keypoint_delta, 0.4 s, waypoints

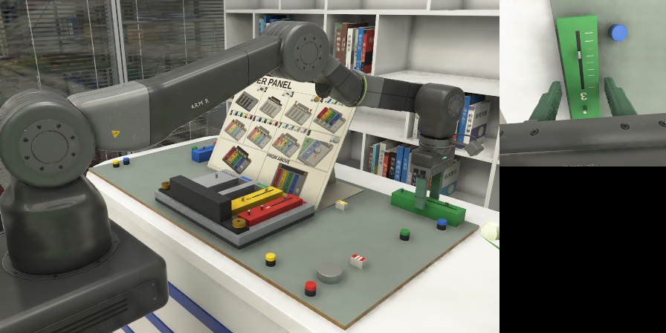R 403 422 930, 0 100 -1, -74 0 -67, 56. Base. Camera 465, 0 34 94, 100 1 0

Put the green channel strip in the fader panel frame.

R500500500471500474530500527 B500500500
